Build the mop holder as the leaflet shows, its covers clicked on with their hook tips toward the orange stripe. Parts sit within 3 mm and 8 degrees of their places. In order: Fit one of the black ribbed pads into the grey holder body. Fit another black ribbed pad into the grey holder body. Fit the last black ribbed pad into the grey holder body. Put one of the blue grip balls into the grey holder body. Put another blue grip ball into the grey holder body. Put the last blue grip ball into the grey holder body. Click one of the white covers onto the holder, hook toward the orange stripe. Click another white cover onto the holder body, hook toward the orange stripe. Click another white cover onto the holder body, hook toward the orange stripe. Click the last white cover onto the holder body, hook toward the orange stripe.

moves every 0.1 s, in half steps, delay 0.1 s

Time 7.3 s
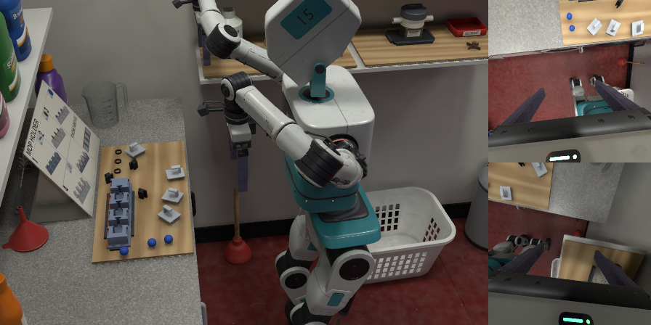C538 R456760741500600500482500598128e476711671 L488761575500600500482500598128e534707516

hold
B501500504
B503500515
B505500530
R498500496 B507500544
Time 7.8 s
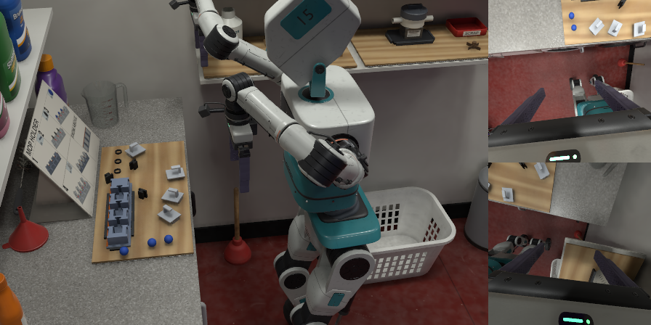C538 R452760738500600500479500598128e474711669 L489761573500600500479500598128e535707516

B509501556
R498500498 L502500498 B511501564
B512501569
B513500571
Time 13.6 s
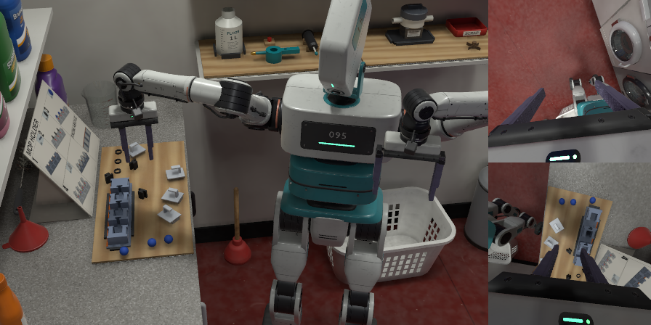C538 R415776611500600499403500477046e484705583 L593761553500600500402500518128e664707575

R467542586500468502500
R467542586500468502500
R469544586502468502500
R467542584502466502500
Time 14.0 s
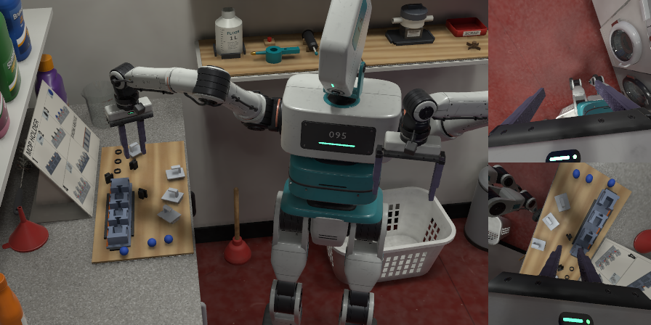C538 R408785630501600499411500454040e470702592 L593761553500600500402500518128e664707575

R467542584500466502500
R467544586500468502500
R467548584502468502500e443504570
R469552578502468500500e447510570
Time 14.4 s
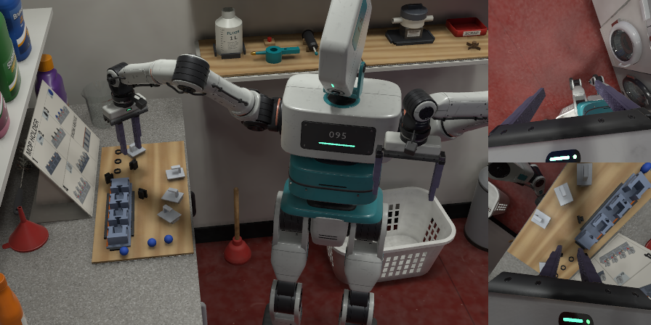C538 R401795649500600499425500433040e456701606 L593761553500600500402500518128e664707575

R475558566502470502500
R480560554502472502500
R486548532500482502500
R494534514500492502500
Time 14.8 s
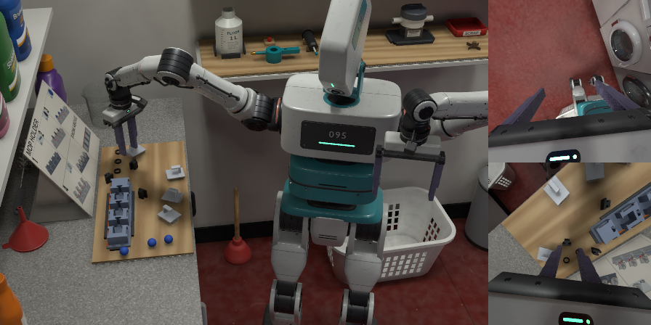C538 R395808664501600500443500418040e445705621 L593761553500600500402500518128e664707575

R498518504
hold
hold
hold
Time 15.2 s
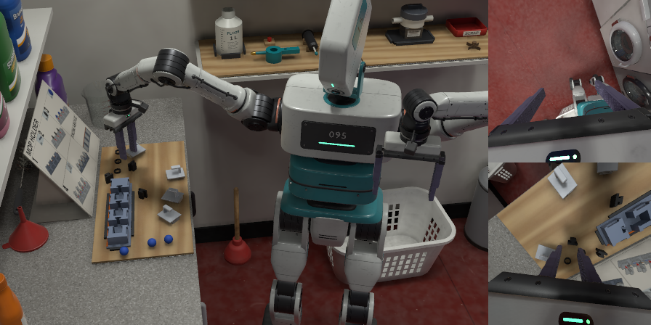C538 R394813666500600500446500416040e443707623 L593761553500600500402500518128e664707575

hold
R500490498500508500500
R500480494500518500489
R498478490500534500500
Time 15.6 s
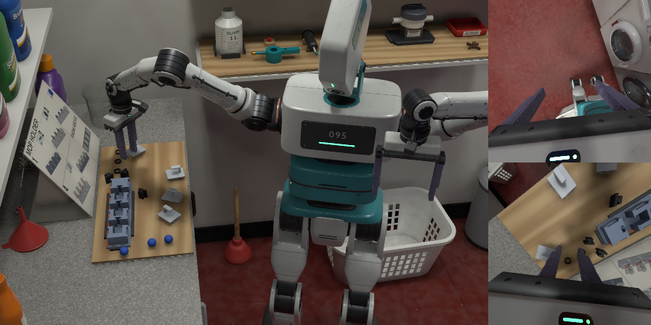C538 R394812666500600500444500417040e443707623 L593761553500600500402500518128e664707575

R498482486500552500500
R498488482500560500500
R498492480500562500500
R498494478500564500500
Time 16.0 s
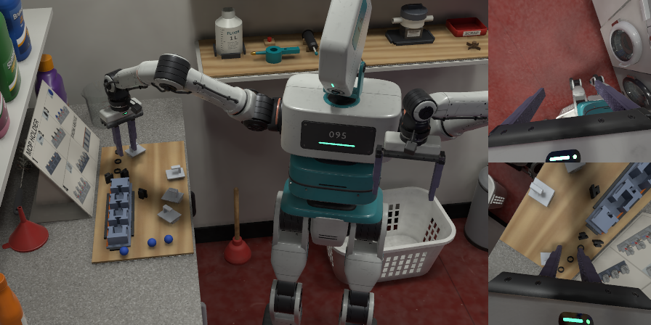C538 R394808663500600500419500442040e444708616 L593761553500600500402500518128e664707575

R498498476500564498500
R498500476500564498500
R496502478500564500500
R498506478500562500500e502516478
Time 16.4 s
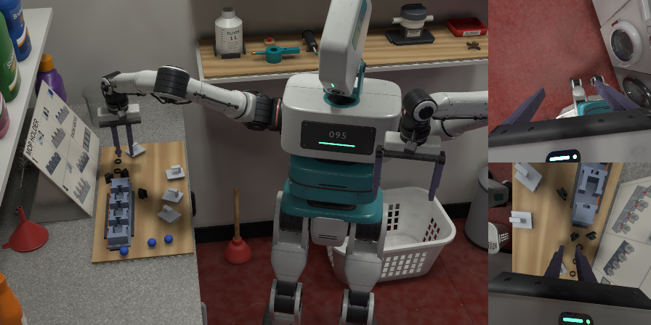C538 R393807658500600501401500487029e444713609 L593761553500600500402500518128e664707575

R498508478500562500500
R498512482500560500500
R498516486498554500500
R500520492498538500500
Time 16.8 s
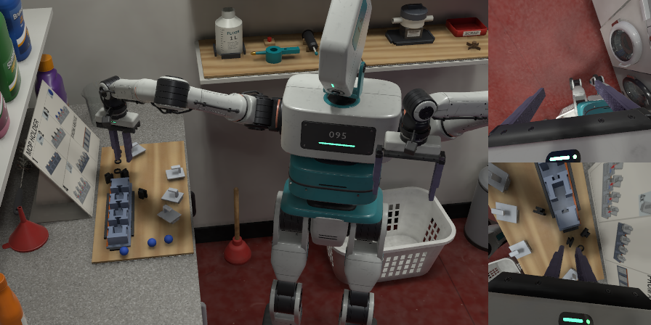C538 R393809653500600501406500533029e444717604 L593761553500600500402500518128e664707575

R500520496500520500500
R500512498
hold
hold
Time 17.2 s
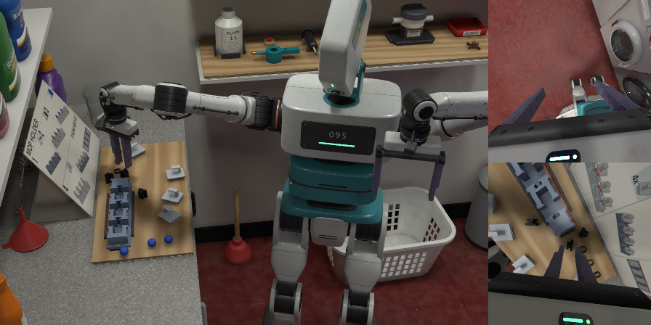C538 R393813652500600500414500551029e443720602 L593761553500600500402500518128e664707575

R498516498500498500500
R498532496500496500500
R498536496
R500528498
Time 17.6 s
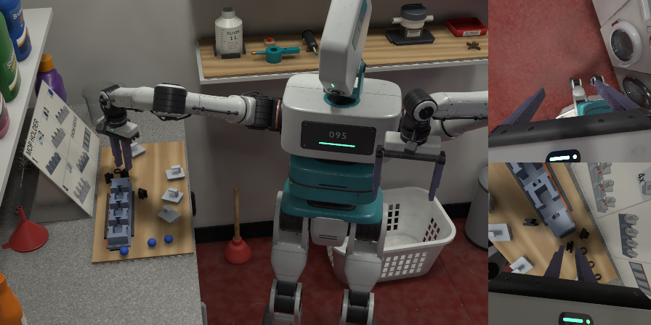C538 R393816652501600500413500549029e442721603 L593761553500600500402500518128e664707575

R500516500
hold
hold
R500500500500498500471
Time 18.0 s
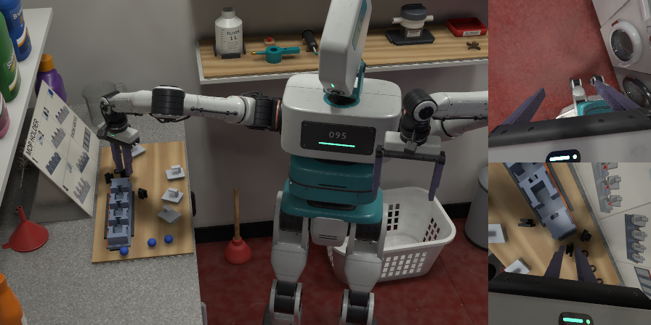C538 R392820651500600500413500549029e441723603 L593761553500600500402500518128e664707575

hold
R500500498500500500500
hold
R500500500
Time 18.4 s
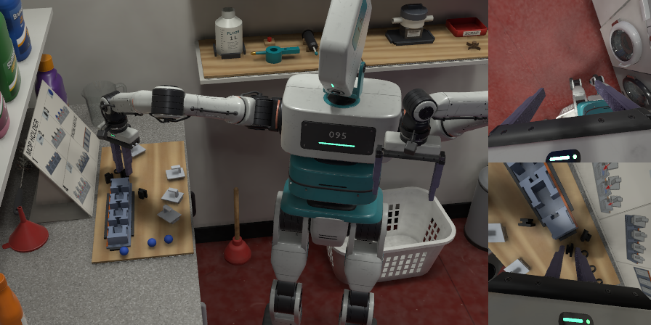C538 R392820651500600500413500548017e441723603 L593761553500600500402500518128e664707575

hold
hold
hold
R500484500500492500500
R500466498500482500500
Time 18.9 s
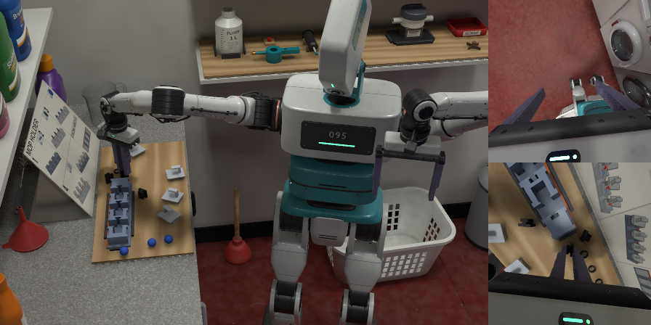C538 R392820651500600500412500548016e441723603 L593761553500600500402500518128e664707575

R502454490500466500500
R504450480500450500500
R504454464500442500500
R504464450500438500500e534464488
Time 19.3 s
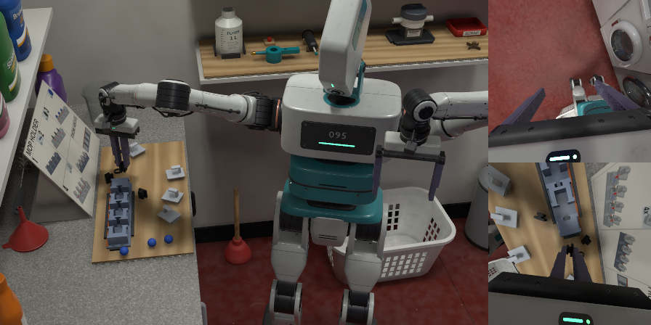C538 R393810648500600500402500519016e445717602 L593761553500600500402500518128e664707575

R505480440500438500500e534470486
R507492436500438500500e532478484
R505498434500438500500e530482484
R505500434500438498500e526484488
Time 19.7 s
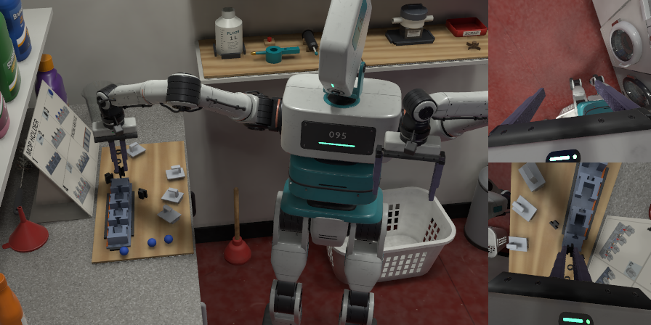C538 R394806635500600500404500472016e453711598 L593761553500600500402500518128e664707575

R505500434500438500500
R505500434498438500500
R505500434498438500500
R505500434500438500500
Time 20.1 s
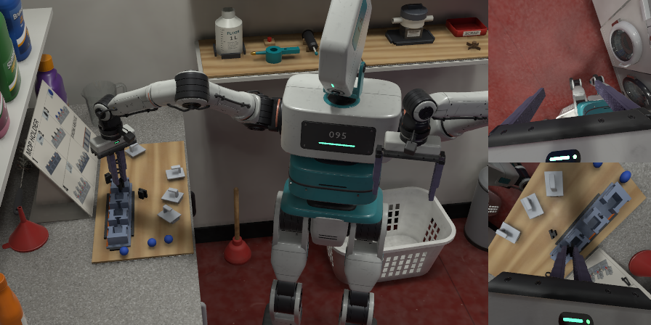C538 R395806620500600500428500431016e459708595 L593761553500600500402500518128e664707575

R507500434500438500500
R507500434498438500500
R505500434498438500500
R505502436500438500500
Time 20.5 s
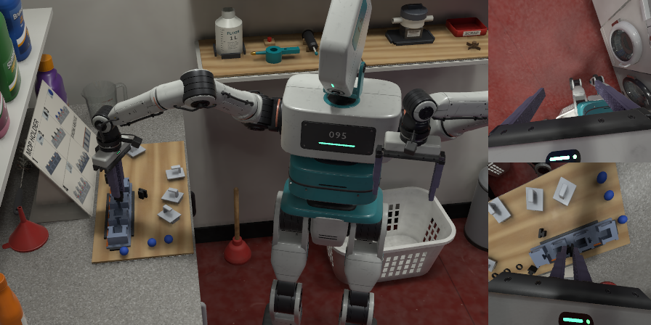C538 R397806606500600500469500405016e463706593 L593761553500600500402500518128e664707575

R505506440500442500500
R506508444498448500500e502498502
R504514460498466500500e496500502
R502516478500484500500e494504498
